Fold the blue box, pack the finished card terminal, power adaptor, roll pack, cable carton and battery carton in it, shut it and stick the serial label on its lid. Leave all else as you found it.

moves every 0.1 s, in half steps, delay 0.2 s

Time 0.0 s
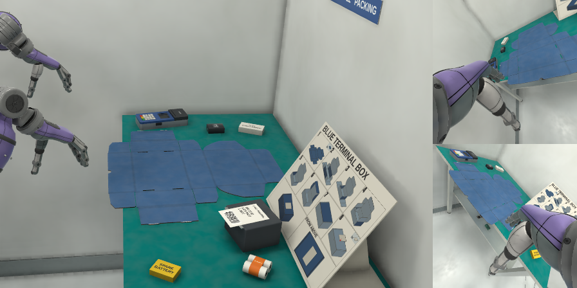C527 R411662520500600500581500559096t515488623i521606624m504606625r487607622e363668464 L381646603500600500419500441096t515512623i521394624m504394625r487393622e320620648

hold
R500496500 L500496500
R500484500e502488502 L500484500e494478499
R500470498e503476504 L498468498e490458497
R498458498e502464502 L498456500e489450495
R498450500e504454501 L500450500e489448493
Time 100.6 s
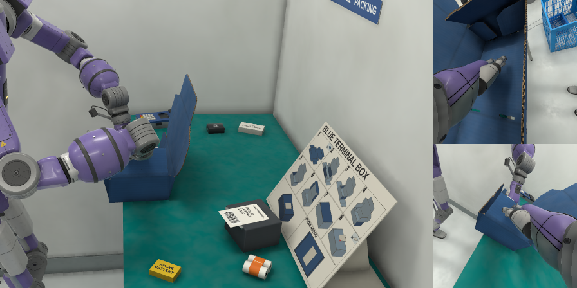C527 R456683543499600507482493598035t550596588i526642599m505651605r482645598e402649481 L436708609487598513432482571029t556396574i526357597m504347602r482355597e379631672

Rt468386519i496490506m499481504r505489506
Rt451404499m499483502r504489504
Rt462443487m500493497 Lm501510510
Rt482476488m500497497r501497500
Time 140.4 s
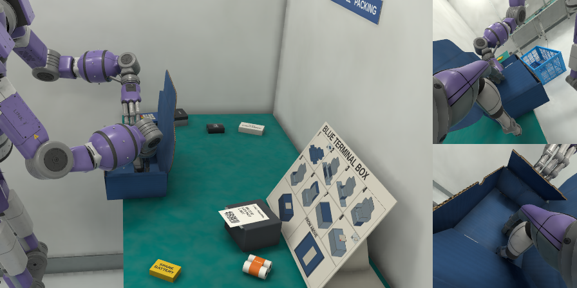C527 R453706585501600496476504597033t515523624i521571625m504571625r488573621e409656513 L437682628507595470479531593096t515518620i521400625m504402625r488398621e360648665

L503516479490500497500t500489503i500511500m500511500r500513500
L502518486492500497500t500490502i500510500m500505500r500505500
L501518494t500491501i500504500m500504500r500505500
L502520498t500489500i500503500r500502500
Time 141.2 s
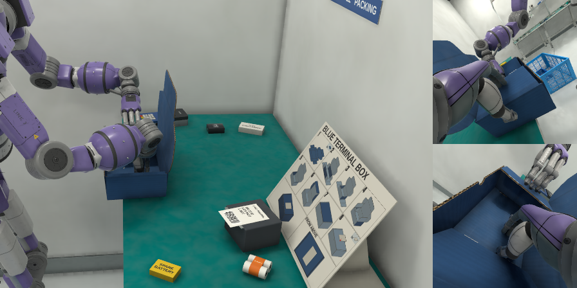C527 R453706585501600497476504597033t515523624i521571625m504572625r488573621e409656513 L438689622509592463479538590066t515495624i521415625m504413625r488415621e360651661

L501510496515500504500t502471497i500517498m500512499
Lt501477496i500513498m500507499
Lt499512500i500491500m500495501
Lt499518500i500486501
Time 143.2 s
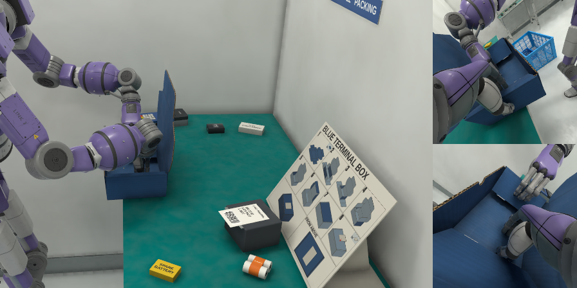C527 R453706585501600497476504597033t515523624i521571625m504571625r488573621e409656513 L438697622501600494477506597037t515479624i521428625m504425625r488429621e363650661

hold
hold
L501506506502500502500t500499500i500499500m500500501r500501500
L498510512506500503500t500495500m500500501r500505500
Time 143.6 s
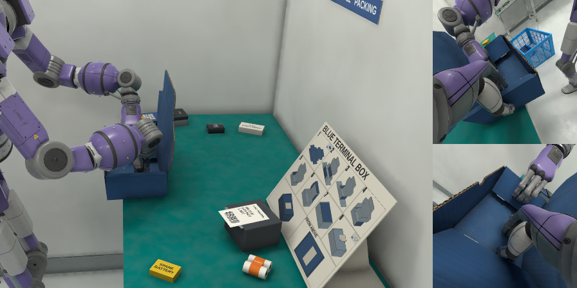C527 R453706585501600497476504597033t515523624i521571625m504572625r488573621e409656513 L438698622502600495477505597041t515481624i521425625m504425625r488425622e363650661

L498512512506500503500m500501500
L499510508506500501500t500496500m500501499r499500500
L499508506t500496500r500499500
hold
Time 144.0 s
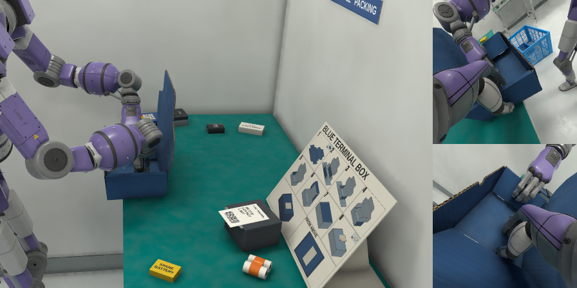C527 R453706585501600497476504597033t515523624i521571625m504572625r488573621e409656513 L437699624500600500477500597037t515476624i521424625m504425625r487427622e363650662

L501504504t500497500
Lt500497500m500500501
Lt499497500
Lt499497500
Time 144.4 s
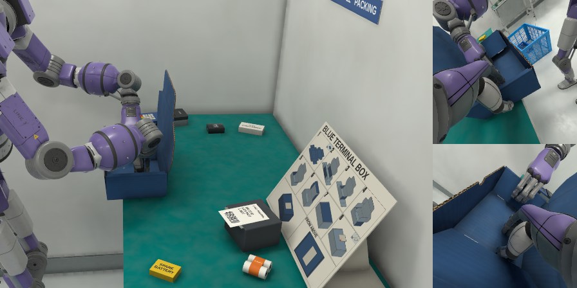C527 R453706585501600497476504597033t515523624i521571625m504572625r488573621e409656513 L437700624500600500477500597034t516473624i521424625m504424625r488426622e363650662

Lt500497500
Lt500497500
Lm500500499
Lt500498500
Lt500498500
Lt500498500
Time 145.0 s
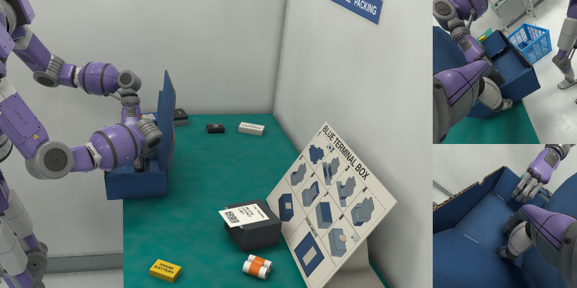C527 R453706585501600497476504597033t515523624i521571625m504572625r488573621e409656513 L437700624500600500477500597029t515467624i521424625m504423625r488426622e363650662

Lt500497500
L500504502
L500508502t501490496i500507499m500503499r500502500
L500510502t503476489i500516497m500508498r500504499
L500512502t505464481i499524494m500512497r500507498
Lt504468483
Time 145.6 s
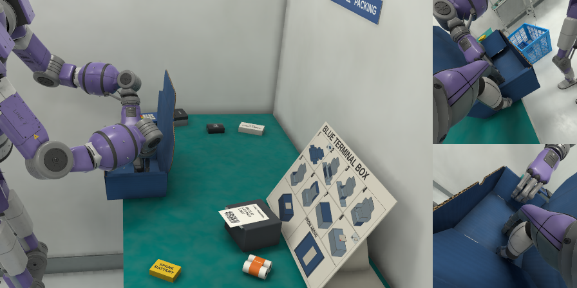C527 R453706585501600497476504597033t515523624i521571625m504571625r488573621e409656513 L437700625500600500477500597024t515464623i521426625m504425624r488426622e363650662

Li499521494
hold
Lt505469483
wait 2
L503510494t502482492i500512497m500505499r500503500
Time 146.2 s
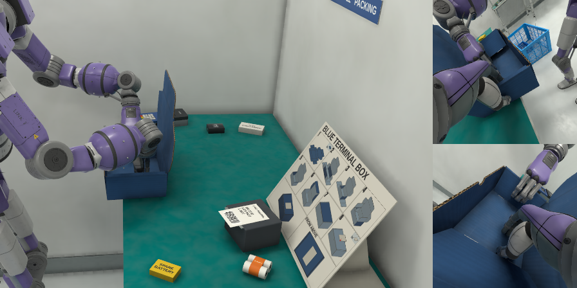C527 R453706585501600497476504597033t515523624i521571625m504571625r488573621e409656513 L437701625500600500477500597018t515461622i521428625m504428624r487428621e363650662

L505514491t500498500i500501500m500501500r500501500
L503522490t500501500i500499500m500499500r500499500
L503530492m500498500r500498500
L501524496i500499500
L502514498
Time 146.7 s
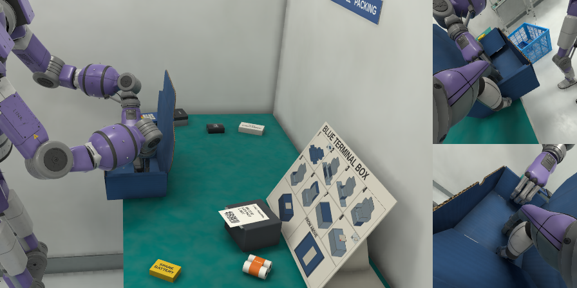C527 R453707585501600497476504597033t515523624i521570625m504571625r488573621e409656513 L437704624500600500477500597025t515467624i521427625m504426624r487427621e363651660

L500510498t500495498
Lt500502501i500499501m500498502r500499501
Lt501498499i500502500m500500501
Lt501492498i500506500m501502501r500501500
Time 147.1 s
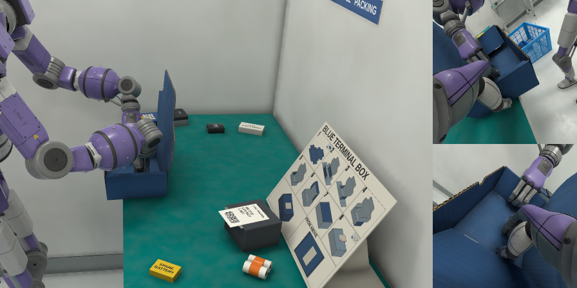C527 R453706585501600497476504597033t515523624i521571625m504571625r488573621e409656513 L437705624500600500477500597028t515468624i521425625m504424625r487426622e363651660

Lt502485495i500509498m501505499r500503499
Lt501487496i500508499m500504499
Lt503478492i499513497m500506498r501503500
L502502502t505466484i499520495m500510497r501505499
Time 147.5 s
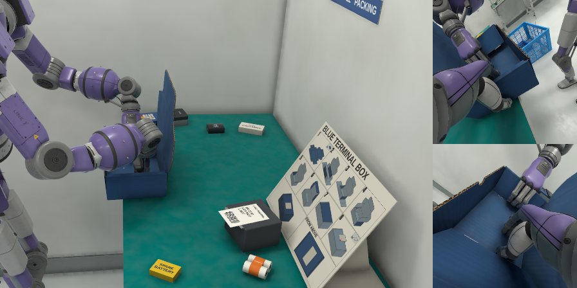C527 R453706585501600497476504597033t515523624i521571625m504571625r488573621e409656513 L437706624500600500477500597025t515467623i521427625m504426625r487427621e363651660

Lt505464482i499521494
Li500522494m500511497r500506499
Lt505466482i500521494m500510497
L502500498r500504500
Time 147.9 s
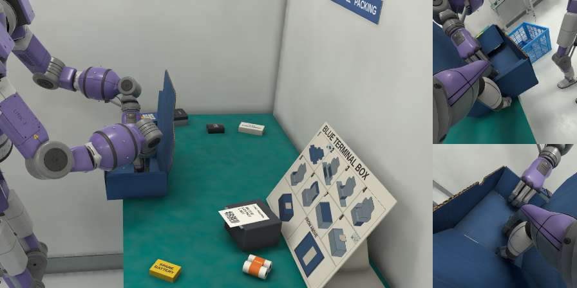C527 R453706585501600496476504597033t515523624i521570625m504571625r488573621e409656513 L437706625500600500477500597018t515463623i521430624m504429624r488429621e363651660

Lr500504500
hold
Lr500504499
Lm500504499r500502500
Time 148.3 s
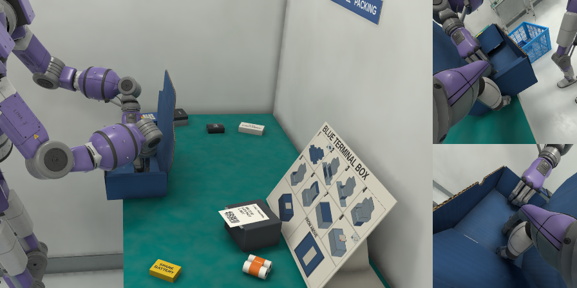C527 R453706585501600496476504597033t515523624i521570625m504571625r488573621e409656513 L437706625500600500477500597012t516460622i522434624m504433623r488433621e363651660

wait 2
Li500508500m500508501r500511499
Lr499510499
hold
Li500508499r499508499
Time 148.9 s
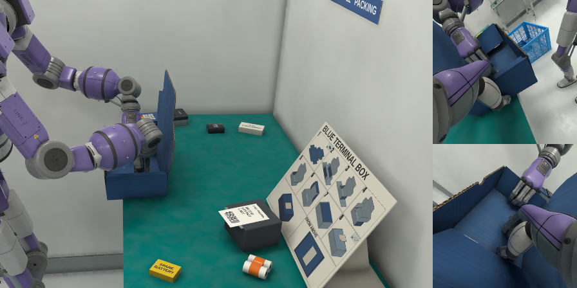C527 R453706585501600496476504597033t515523624i521570625m504571625r488573621e409656513 L437706625500600500477500597011t516460622i522434625m504434625r487434622e363651660

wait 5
L502500498
L502498500
L500496502
L500496502
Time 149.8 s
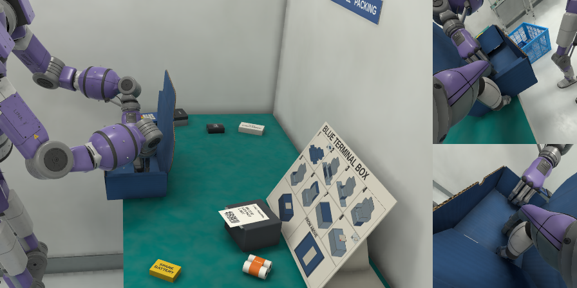C527 R453706585501600496476504597033t515523624i521570625m504571625r488573621e409656513 L437706625500600500478500598011t516460622i522435626m504435626r485435623e363651660

L501496504
hold
hold
hold
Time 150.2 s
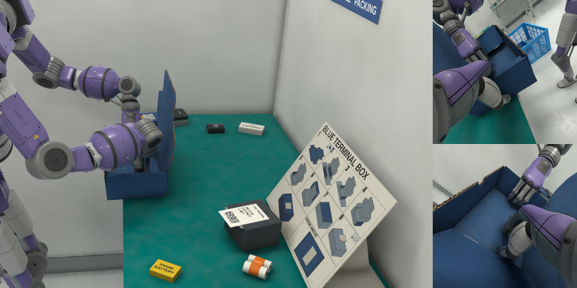C527 R453706585501600497476504597033t515523624i521570625m504571625r488573621e409656513 L437706626500600500478500598008t516458621i522435626m504435626r485436623e363651661

L501496504
L501496506
L499496506
L499498506
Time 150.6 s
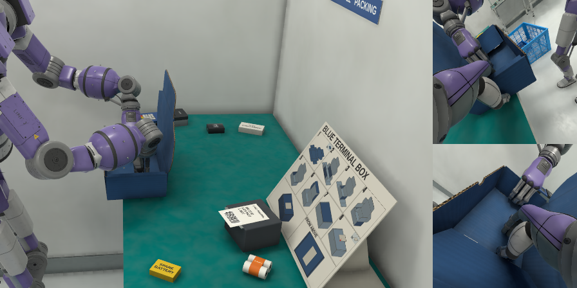C527 R453706585501600497476504597033t515523624i521570625m504571625r488573621e409656513 L436705627500600500478500598004t516454620i522435626m504435626r485436623e363651661

hold
hold
hold
L502496498t502488494i500504500m500504499r501504499
L505494491t500501500i500501500m500501500r500501500
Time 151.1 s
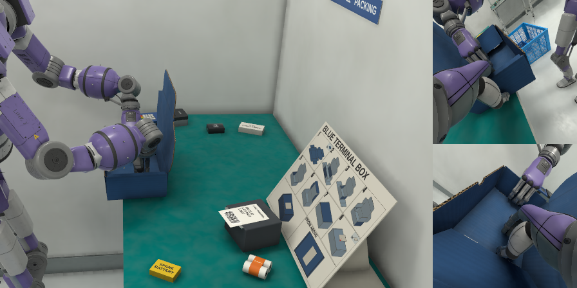C527 R453706585501600497476504597033t515523624i521570625m504571625r488573621e409656513 L436705627500600500478500598004t516453620i523434627m504434627r484435624e362651661

L504492487i500499500m500499500r500499500
L504492485t500500499i500497499m500498500r500498500
L502494488t500499499i500496500m500496500r500496500
Lt500498498i500496500m500496500r500496500
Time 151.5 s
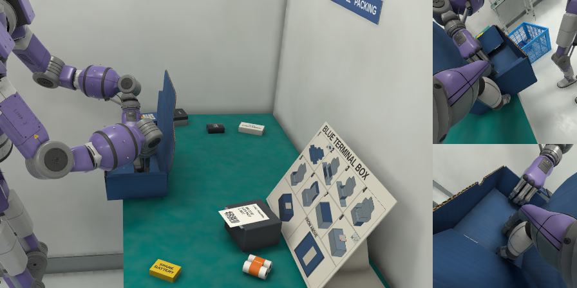C527 R453707585501600496476504597032t515523624i521570625m504571625r488573621e409656513 L437704625500600500477500597013t516461622i523433626m503433627r485434624e363651661

L501498496t500508500i499494499m500493499r501492499
Lt499514501i499496499m500495499r502494498
Lt499517502i499498499m500499499r502497498
Lt499511502i499501500r502501499
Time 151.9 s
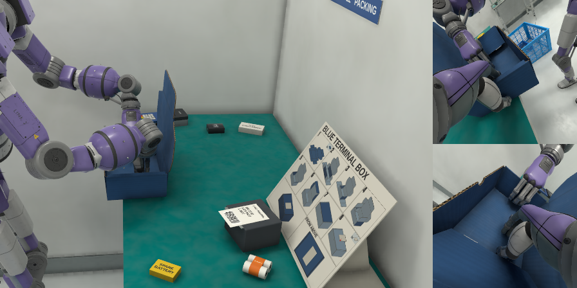C527 R453707585501600496476504597032t515523624i521570625m504571625r488573621e409656513 L437704625500600500477500597025t516468622i522428626m503427626r485427623e363651661

Lt500504501
hold
L500488500
L500468498
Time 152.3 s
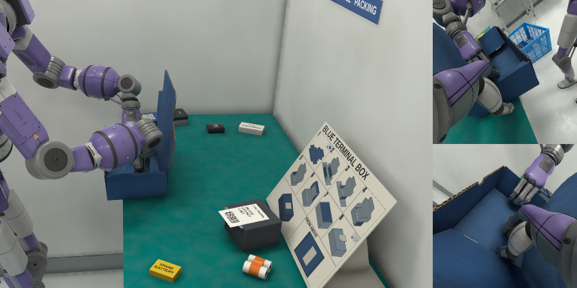C527 R453707585501600496476504597032t515523624i521570625m504571625r488573621e409656513 L437704624500600500477500597035t515478624i521428626m503428626r487428622e363651661

L502456500
L504452501
L504452503
L504454503
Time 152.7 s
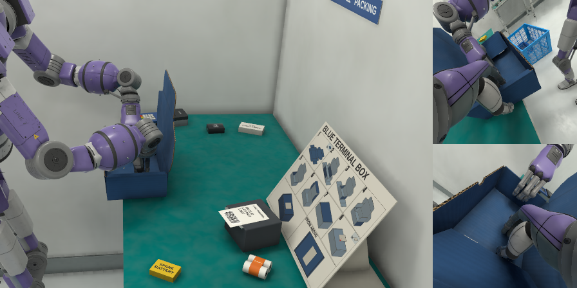C527 R453707585501600496476504597032t515523624i521570625m504571625r488573621e409656513 L437695624500600500477500597034t515478624i521429626m503428626r487428622e363649663

L505456507
L504456516
L501472524
L500498530
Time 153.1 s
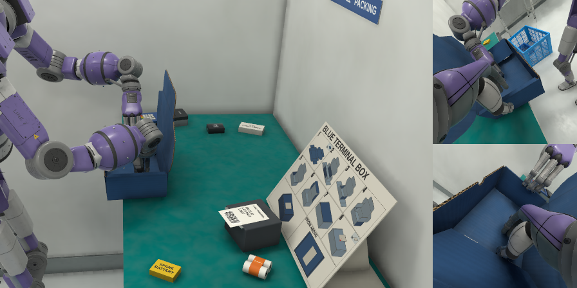C527 R453707585501600496476504597032t515523624i521570625m504571625r488573621e409656513 L438684627501600500477500597034t515478624i521429626m503428626r487428622e365646666

L499514526
L502518514
L502516502
L504514497
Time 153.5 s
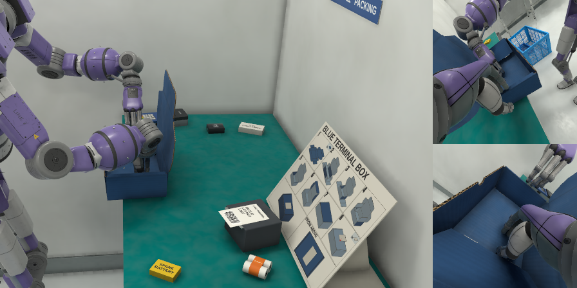C527 R453707585501600496476504597032t515523624i521570625m504571625r488573621e409656513 L438686631500600500477500597034t515478624i521429626m503428626r487428622e364645667

L502516500m501500500
hold
hold
R500488498498500500500t500498500i500502500m500502500r500501501 Li500497501m500498500
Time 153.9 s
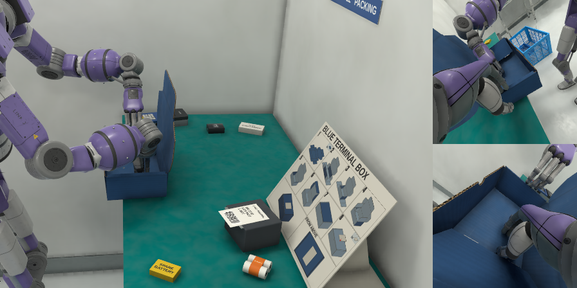C527 R453707585502600496476504597033t515523624i521570625m504571625r488573621e409656513 L438687631501600499477501597032t515478624i521431625m504430625r487428622e364645667

R500464502502502502500t500495500i500505500m500504500r500503501
R503446506506502501500t500492500i500507500m500507500r500506500 Li499496501
R502444502504502501500t500492500i500507500m500506500r500506500 Lm500498501
R499442496502502502500t500493500 Li499495502
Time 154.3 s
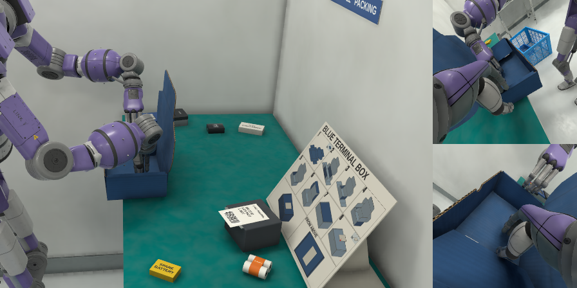C527 R452700585501600499477501597040t515520624i521575625m504575625r488576622e409655512 L438687631500600499478501597033t515478624i522431625m504429625r487428622e364645667

R498442486t500491501
R497448478t500489501
R499454474t501491501 Li499495501
R499464464t500499500
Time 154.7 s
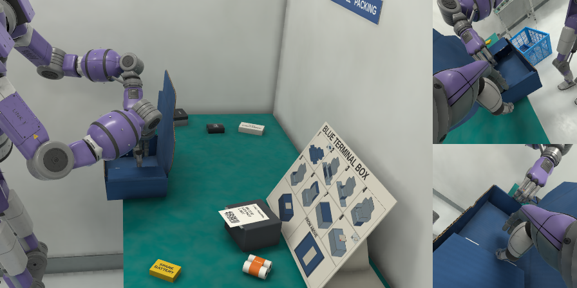C527 R452688583500600500478500597050t515514624i521579625m504579625r488580622e411654509 L438686631500600499478502597034t515478624i521430626m504428625r487428622e364645667

R500474454t500502500
R503486445t500504500 Lm499500500
R505498443 Li499494500
R503512445
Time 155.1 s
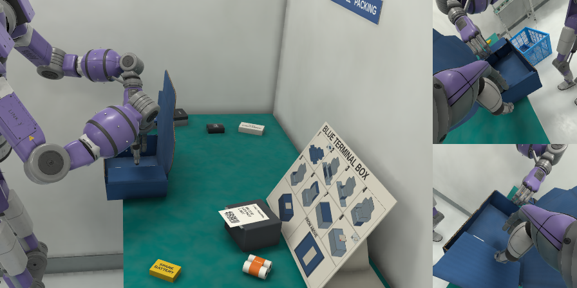C527 R451681573500600500478500598051t515513624i521579625m504579625r488580622e410652501 L438686631500600499478502597034t515478624i521430625m504428625r487428622e364645667

R500524456 Li499493501
R501540474 Lm500500501
R500554488
R500560498 Lm500501501
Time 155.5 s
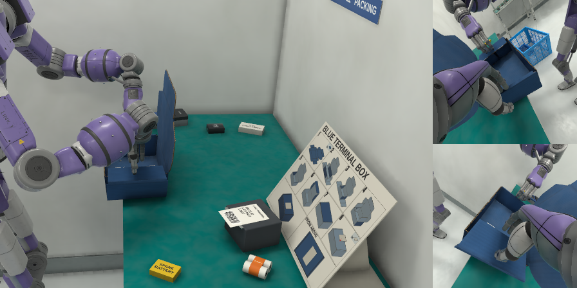C527 R451687564500600500478500597051t516513624i521579625m504579625r488580622e406652494 L438686631501600499478501597034t515478624i521430625m503428625r487428622e364645667

R499576496 Li499493501
R506502499500500500500i499502501m500503501r500501500 L506502501500500500500m501501500
R508502501i499503502 Li501494501
Rt498504501i499504502m500504502
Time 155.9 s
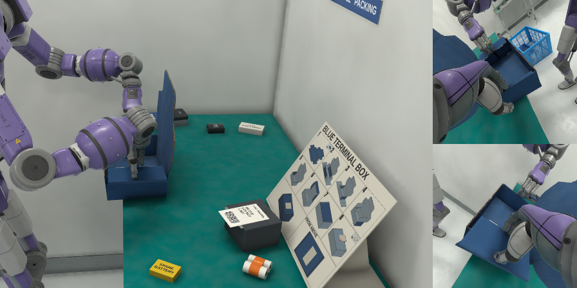C527 R452687564501600500478500597051t516511624i522577624m504577624r488580622e407652494 L437686631501600499478502597035t515478624i520427626m504429626r487428622e364645667

Rm500503501 Li501501500m500499500
R498506500t499501500i501500500 L500500500i500503500m499498500
Rt499502500m500499500r500499500 Li500505499
R500510500t499507500i500493500m500493500r500493500
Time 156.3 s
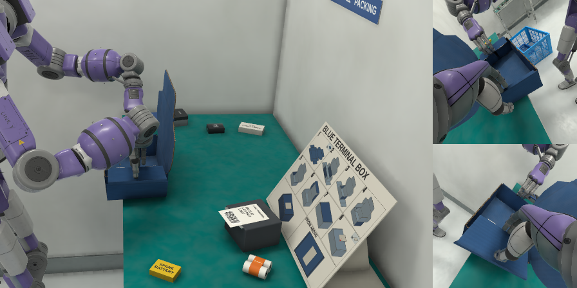C527 R452687564502600500478500598052t515513625i521581626m504580626r488580622e407652494 L438686631501600499478501597036t515478624i521425626m504429625r487428622e364645667

R500518500t500511500i500489500m500489500r500489500 Li500504499
R500524498t500512499i499494499m500497499r500495500
R500532498t501529494i499486497m500495498r500499500
R499538496t503544486i499477494m500493497
